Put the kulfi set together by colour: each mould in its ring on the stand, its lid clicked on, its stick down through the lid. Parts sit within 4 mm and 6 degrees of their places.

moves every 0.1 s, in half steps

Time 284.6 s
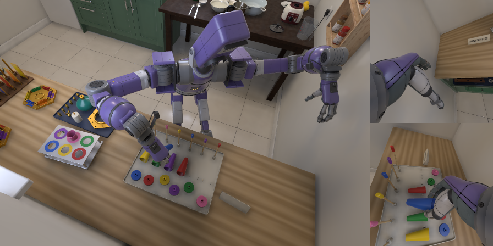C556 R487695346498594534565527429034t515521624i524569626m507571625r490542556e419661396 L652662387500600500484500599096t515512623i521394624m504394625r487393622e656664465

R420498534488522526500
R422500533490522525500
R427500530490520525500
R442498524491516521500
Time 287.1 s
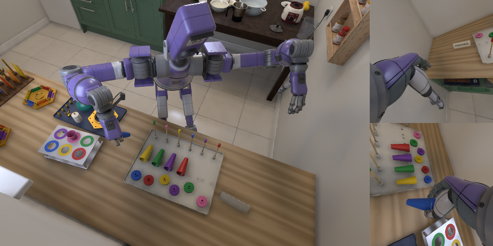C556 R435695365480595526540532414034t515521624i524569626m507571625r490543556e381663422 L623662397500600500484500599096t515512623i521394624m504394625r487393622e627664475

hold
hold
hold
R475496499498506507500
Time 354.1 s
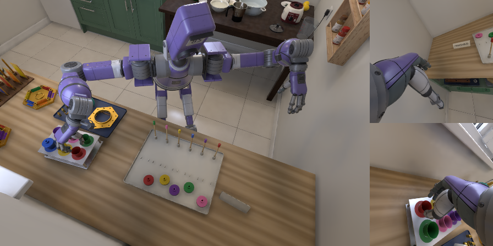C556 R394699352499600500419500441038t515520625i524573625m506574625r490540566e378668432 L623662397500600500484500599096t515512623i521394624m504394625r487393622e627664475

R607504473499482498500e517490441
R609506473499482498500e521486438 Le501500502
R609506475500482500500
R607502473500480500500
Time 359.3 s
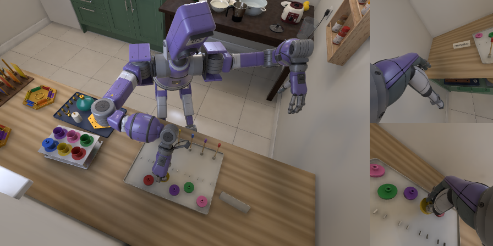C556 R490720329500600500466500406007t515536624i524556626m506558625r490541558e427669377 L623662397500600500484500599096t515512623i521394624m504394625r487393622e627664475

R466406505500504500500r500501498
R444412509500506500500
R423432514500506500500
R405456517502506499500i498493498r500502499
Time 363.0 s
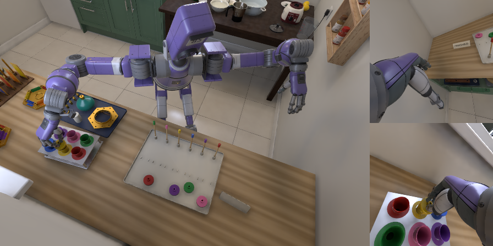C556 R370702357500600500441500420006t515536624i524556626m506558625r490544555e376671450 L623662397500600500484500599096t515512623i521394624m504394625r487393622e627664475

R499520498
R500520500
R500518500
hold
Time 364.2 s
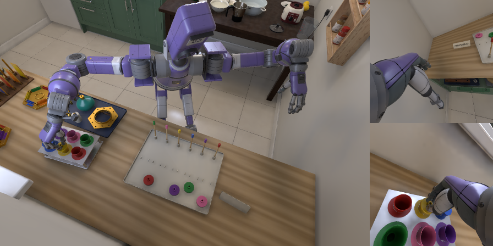C556 R371707357500600499441499420006t515535624i524556626m506558625r490544555e376671451 L623662398500600500484500599096t515512623i521394624m504394625r487393622e627664475

R499526502
R497530503t501515495
hold
hold
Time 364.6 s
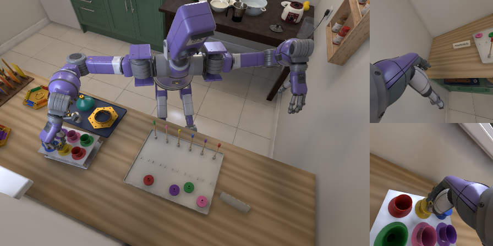C556 R371707357500600498441499419006t515536624i524556625m506558625r490544555e376671451 L623662398500600500484500599096t515512623i521394624m504394625r487393622e627664475

hold
R497522503t501507498i499496499m500497499
R497514503t501500500i500499500m500499500
R499508502t500499500i500501500m500501500
R499504502t500498500i500502500m500502500
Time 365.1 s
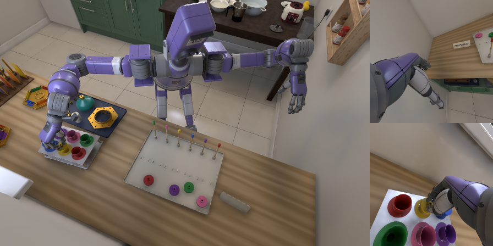C556 R370707357500600499441499420008t515534624i524555625m506558625r490544555e376671451 L623662397500600500484500599096t515512623i521394624m504394625r487393622e627664475

R500502500t500498500i500504500m500503500
R500498500t500498500i500504500m500503500e499504496
R502476499t500491500i501513500m500510500r500498504e500506492
R512454497500498500500t500487500i499518500m500513500r500499505
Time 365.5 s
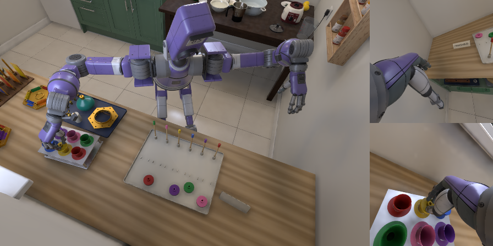C556 R370706357500600500440500420014t515532624i524559625m506562625r490544555e376671451 L623662397500600500484500599096t515512623i521394624m504394625r487393622e627664475

R544456488500496500500t500490500i499513500m500510500r500499505
R579476477500494500500i499506500r500499506
R601492469500494500500
R605502468500496500500i500499500r500499504
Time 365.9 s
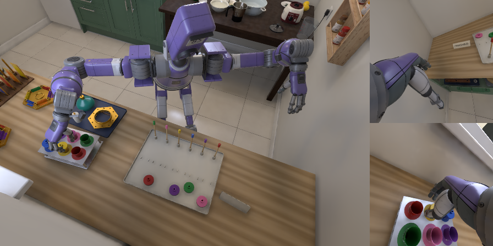C556 R382699354500600500443500418038t515521624i524574625m506573625r490541562e376670443 L623662397500600500484500599096t515512623i521394624m504394625r487393622e627664475

R608504469500494500500r500499503
R610506468502494499500
R608506469502494499500
R609506466500494500500
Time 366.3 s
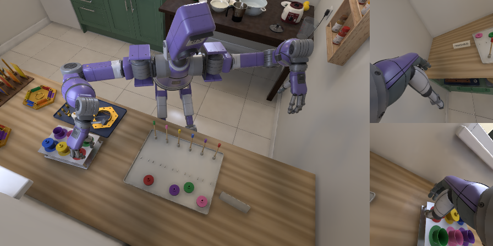C556 R408700346500600501447500415038t515521624i524573625m506573625r490540566e379667428 L623662397500600500484500599096t515512623i521394624m504394625r487393622e627664475

R607504467500494500500e530484419 Le501500502
R608506469500494500500e538480417
R606504469
R610506468499494498500
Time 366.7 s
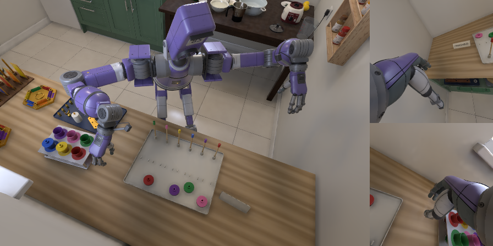C556 R431701340499600500450500413038t515521624i524573625m506573625r490540566e387664410 L623662397500600500484500599096t515512623i521394624m504394625r487393622e627664475

R607506467499494498500
R609506466500494500500
R608506469500494500500e570488427
R606512469500494500500e577490432
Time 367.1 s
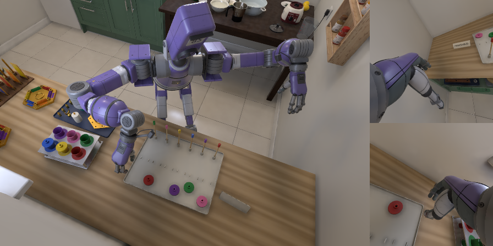C556 R455702333500600501454500411038t515521624i524573625m506573625r490540566e401662393 L623662397500600500484500599096t515512623i521394624m504394625r487393622e627664475

R594530473500494500500e570504444
R575548478499494498500e554516461
R544552486
R517548495
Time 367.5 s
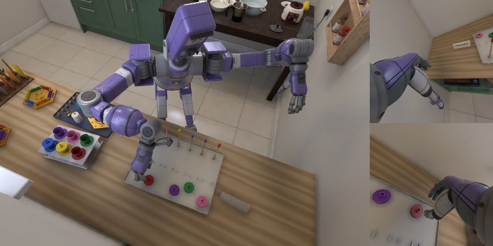C556 R471710328500600501457501410038t515521624i524573625m506573625r490540566e413664384 L623662397500600500484500599096t515512623i521394624m504394625r487393622e627664475

R504530499
hold
R500500500
hold
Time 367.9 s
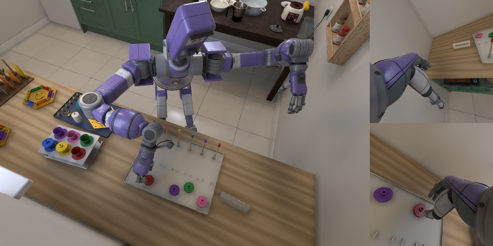C556 R471714328500600500457500410038t515521624i524573625m506573625r490540566e414666383 L623662397500600500484500599096t515512623i521394624m504394625r487393622e627664475

R498504501t500503500i500497500m500498500
R500518500t500505500i500495500m500496500
R500538500i500495500m500496500
R500552500t500504500i500495500m500496500
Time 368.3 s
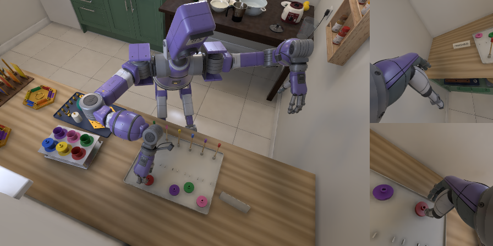C556 R471718328500600500457500410030t515525624i524569625m506570625r490540566e414668383 L623662397500600500484500599096t515512623i521394624m504394625r487393622e627664475

R498556501t500504500i500495500m500496500
R501548502498498501500t500504500i500495500m500496500e500518500
R501536502t500504500i500495500m500496500e503506497
R500518500500500500500t500504500i500495500m500496500e500504500
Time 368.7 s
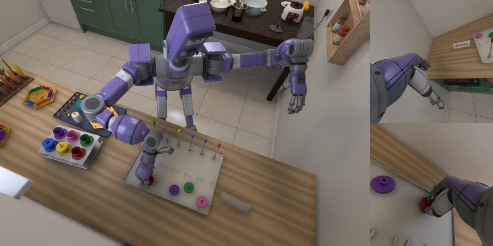C556 R471729328500600500458500409020t515529624i524563625m506565625r490540566e414672383 L623662397500600500484500599096t515512623i521394624m504394625r487393622e627665475

Rt500504500i500495500m500496500
Rt500504500i500495500m500496500
Rt500504500i500495500m500496500
Rt500504500i500494500m500496500
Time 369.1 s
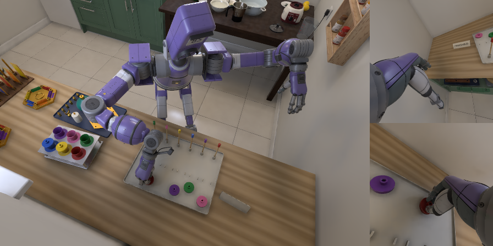C556 R471729328500600500457500410011t515533624i524558626m506560625r490540566e414673383 L623662397500600500484500599096t515512623i521394624m504394625r487393622e627664475

Rt500499500i500499500m500495500
Rm500495500
Rt501506498i499496498m500499499
Rt501513496i499493498m500499498r500500497
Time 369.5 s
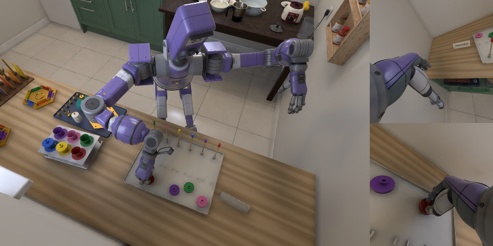C556 R471729328500600500457500410009t515532624i524556625m506557625r490540566e414673383 L623662397500600500484500599096t515512623i521394624m504394625r487393622e627664475

Rt501512497i499494499m500500499
Rt501511497i499494498m500497498r500500497
Rm499496498r500500497
R500498500t502510497i498493497m499495498r500500497
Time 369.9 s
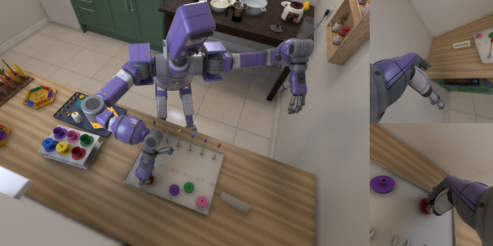C556 R471729328500600500457500410007t514535624i524555626m506558625r490540562e414673383 L623662397500600500484500599096t515512623i521394624m504394625r487393622e627664475

R500478500t503511497
R500450500r500500497
R496424501
R488410503r500501497e489456507
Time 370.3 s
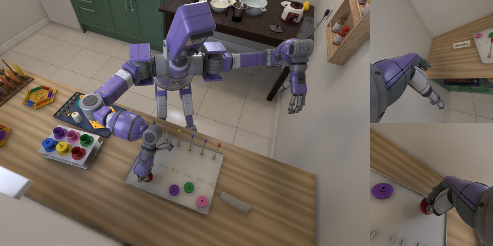C556 R471717328500600500457500410007t514535624i524555626m506557625r490540559e413669384 L623662397500600500484500599096t515512623i521394624m504394625r487393622e627664475

R471406506
R451412509
R427434513r500501498
R412454518
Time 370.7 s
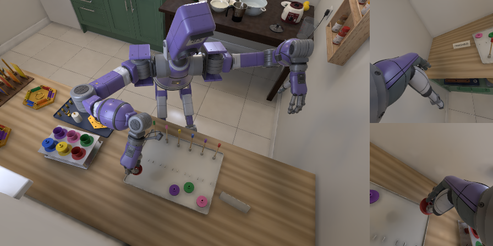C556 R458701331500600500457500410007t514535624i524555626m506557625r490542557e405662390 L623662397500600500484500599096t515512623i521394624m504394625r487393622e627664475

R402476520
R396490520e432500570
R396498520t504513496i498491497r500501500
R398498521t504514496m500495498
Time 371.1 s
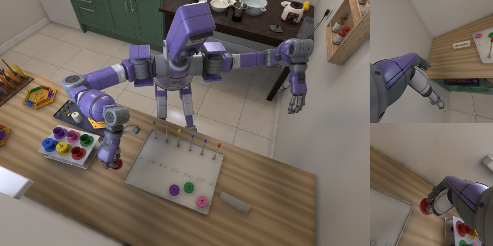C556 R439698334500600500457500410007t514535624i524555626m506557625r490542556e391662404 L623662397500600500484500599096t515512623i521394624m504394625r487393622e627664475

R394498520
R394500520t503514496
R397500519i498490496
R397498519
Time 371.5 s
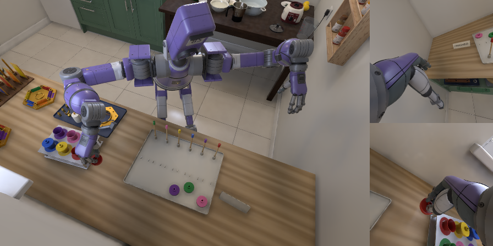C556 R417698338500600500457500409006t515535624i524555626m506557625r490543556e382666420 L623662397500600500484500599096t515512623i521394624m504394625r487393622e627664475

R394498522
R398498521
R401498518
R410498518
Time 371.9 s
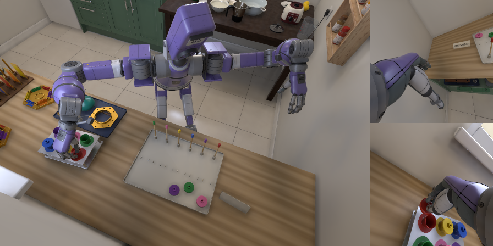C556 R395698343500600500457500410006t514535624i525555626m506557625r490543556e378668433 L623662397500600500484500599096t515512623i521394624m504394625r487393622e627664475

R429498515
R449500510
R474500505
hold
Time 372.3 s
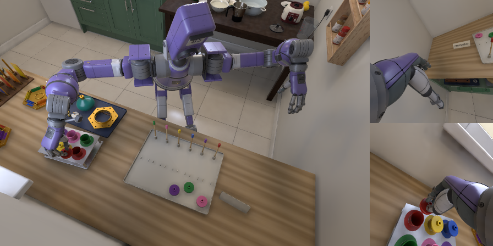C556 R383698345500600500457500410006t514535624i525555626m506557625r490543556e377668439 L623662397500600500484500599096t515512623i521394624m504394625r487393622e627664475

R500500500
hold
R502502501
R510504516
R518508530e497510526
R522510536e497512528 Le500500500
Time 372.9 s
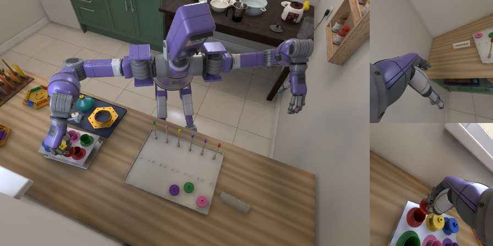C556 R385699348500600500457500410006t514535624i525555626m506557625r490543556e376669441 L623662397500600500484500599096t515512623i521394624m504394625r487393622e627665475

R520512530
R510516516
R504522507
R501520502
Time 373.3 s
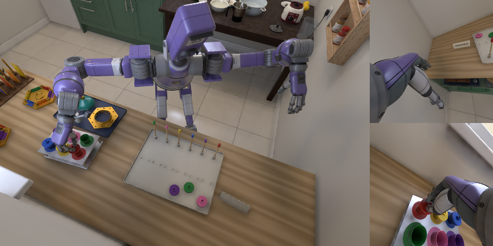C556 R388702353500600500457500410006t514535624i525555626m506557625r490543556e376670445 L623662397500600500484500599096t515512623i521394624m504394625r487393622e627664475

R500522500t504514495i497490496m500496498
R500520500
R500516500
R500510500
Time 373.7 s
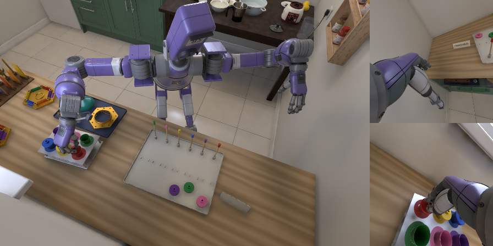C556 R388706353500600500457500410006t514535624i524555626m506557625r490543556e376670446 L623662397500600500484500599096t515512623i521394624m504394625r487393622e627664475

hold
hold
R500506500
R500510500
R498514501
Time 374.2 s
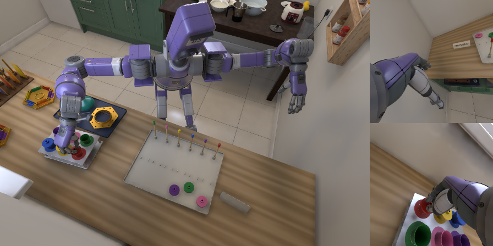C556 R388706352500600500457500410006t514535624i524555626m506557624r490543556e376670446 L623662397500600500484500599096t515512623i521394624m504394625r487393622e627664475

R498516501
R498520501
R499524502
R499526502
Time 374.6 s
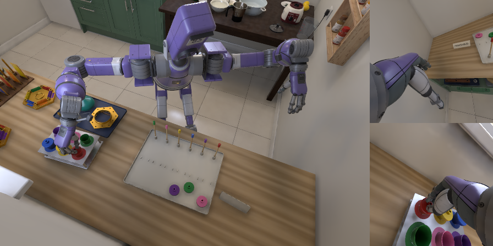C556 R388707352500600499457499410006t514535624i524554625m506557624r490543556e376670446 L623662398500600500484500599096t515512623i521394624m504394625r487393622e627664475

R499530502t502514495i498493497m500495498
hold
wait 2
R497522503t502510497i498494498m500496498
R497514503t501504499i499498499m500499499
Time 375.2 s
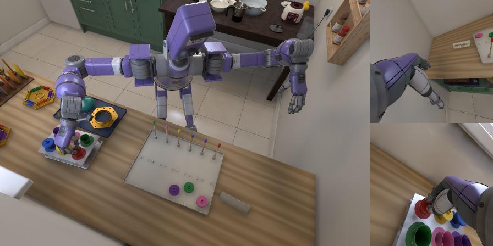C556 R388707352500600499457499410006t514535623i524555625m506557624r490543556e376670446 L623662398500600500484500599096t515512623i521394624m504394625r487393622e627664475

R499508502t500499500i500501500m500501500
R501502502t500499500i500502500m500501500
Rt500498500i500502500m500502500
R500496500t500498500i500503500m500503500
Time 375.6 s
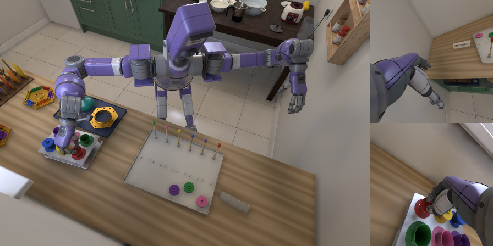C556 R388707352500600500457500410010t514533624i524557625m506559624r490543556e376670446 L623662397500600500484500599096t515512623i521394624m504394625r487393622e627664475

R502474499t501494500i500508500m500506500r500499502
R511452495t501489500i500516500m500513501r500499505
R546456486500502500500t501489500r500499505
R582474474t501492501r500499505
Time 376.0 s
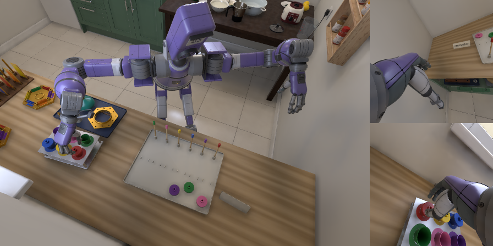C556 R392700351500600500457500410031t514524624i524570625m506570625r490542560e376669442 L623662397500600500484500599096t515512623i521394624m504394625r487393622e627664475

R603492466501502502500r500499505
R609502465500502500500r500499505
R611506466500504500500
R609506466e534484410 Le500500500
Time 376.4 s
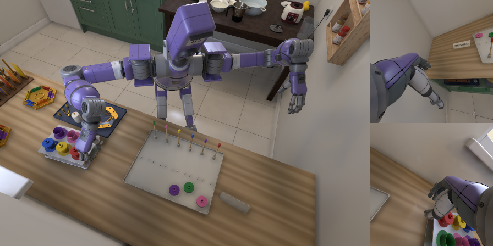C556 R415699344500600500455500411038t515520625i524573625m506573625r490541566e380667425 L623662397500600500484500599096t515512623i521394624m504394625r487393622e627664475

R611506466500502500500e542480408
R609504465e550482408
R609506465500502500500e558486408
R607506465e567486411
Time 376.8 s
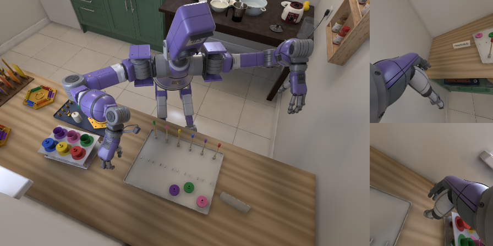C556 R441700336499600500453500412038t515520625i524573625m506573625r490541566e390663405 L623662397500600500484500599096t515512623i521394624m504394625r487393622e627664475

R613504465499502498500
R609504466499504498500
R607506467
R609506466500502500500e592494434
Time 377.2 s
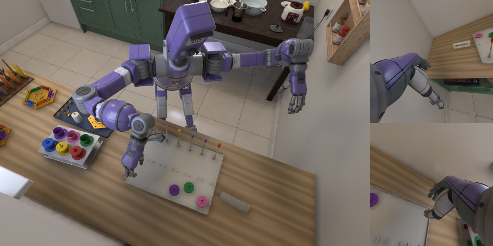C556 R465701329500600500451500413038t515520625i524573625m506573625r490541566e408661388 L623662397500600500484500599096t515512623i521394624m504394625r487393622e627664475

R609504465e595492443
R609504465498502501500e600492450
R607506467498502501500e606498457
R605512468e607504465
